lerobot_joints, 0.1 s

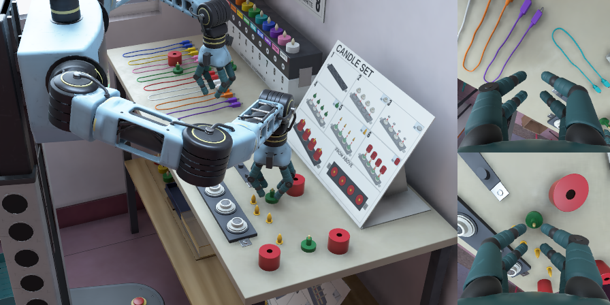R joints 79 37 -93 95 81 -82 79, 482 -140 48, -1 -1 -100, 94 -35 -1, 21, tips 19 -18 131, 19 19 131, -19 18 131, -19 -18 131. L joints 82 68 -88 123 -96 87 19, 396 244 111, 0 0 -100, 80 -61 0, 21, tips 19 19 131, 19 -19 131, -19 -19 131, -19 18 131. Torso joints 678. Base. Camera 207 -1400 1015, 11 82 -56, 99 -14 0
{"right_j1.pos": 79.0, "right_j2.pos": 37.3, "right_j3.pos": -92.8, "right_j4.pos": 94.7, "right_j5.pos": 80.6, "right_j6.pos": -81.8, "right_j7.pos": 78.9, "right_grip.pos": 19, "right_thumb_x.pos": 18.6, "right_thumb_y.pos": -18.4, "right_thumb_z.pos": 131.5, "right_index_x.pos": 18.6, "right_index_y.pos": 18.6, "right_index_z.pos": 131.2, "right_middle_x.pos": -18.6, "right_middle_y.pos": 18.3, "right_middle_z.pos": 130.9, "right_ring_x.pos": -18.6, "right_ring_y.pos": -18.2, "right_ring_z.pos": 131.1, "left_j1.pos": 82.3, "left_j2.pos": 67.7, "left_j3.pos": -88.0, "left_j4.pos": 123.4, "left_j5.pos": -95.5, "left_j6.pos": 87.2, "left_j7.pos": 18.6, "left_grip.pos": 19, "left_thumb_x.pos": 18.6, "left_thumb_y.pos": 18.8, "left_thumb_z.pos": 130.9, "left_index_x.pos": 18.6, "left_index_y.pos": -18.6, "left_index_z.pos": 131.2, "left_middle_x.pos": -18.6, "left_middle_y.pos": -18.5, "left_middle_z.pos": 131.3, "left_ring_x.pos": -18.6, "left_ring_y.pos": 18.4, "left_ring_z.pos": 131.4, "t1.pos": 678.3, "forward.pos": 0.0, "left.pos": 0.0, "turn_left.pos": 0.0}

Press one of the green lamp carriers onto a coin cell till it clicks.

{"right_j1.pos": 77.0, "right_j2.pos": 36.5, "right_j3.pos": -93.7, "right_j4.pos": 93.0, "right_j5.pos": 79.0, "right_j6.pos": -79.7, "right_j7.pos": 78.5, "right_grip.pos": 16, "right_thumb_x.pos": 18.6, "right_thumb_y.pos": -15.4, "right_thumb_z.pos": 131.5, "right_index_x.pos": 18.6, "right_index_y.pos": 16.1, "right_index_z.pos": 131.2, "right_middle_x.pos": -18.6, "right_middle_y.pos": 15.9, "right_middle_z.pos": 130.9, "right_ring_x.pos": -18.6, "right_ring_y.pos": -15.9, "right_ring_z.pos": 131.1, "left_j1.pos": 82.3, "left_j2.pos": 67.7, "left_j3.pos": -88.0, "left_j4.pos": 123.4, "left_j5.pos": -95.5, "left_j6.pos": 87.2, "left_j7.pos": 18.6, "left_grip.pos": 19, "left_thumb_x.pos": 18.5, "left_thumb_y.pos": 18.7, "left_thumb_z.pos": 131.6, "left_index_x.pos": 18.6, "left_index_y.pos": -18.3, "left_index_z.pos": 131.4, "left_middle_x.pos": -18.6, "left_middle_y.pos": -18.9, "left_middle_z.pos": 131.4, "left_ring_x.pos": -18.6, "left_ring_y.pos": 18.8, "left_ring_z.pos": 131.4, "t1.pos": 678.3, "forward.pos": 0.0, "left.pos": 0.0, "turn_left.pos": 0.0}
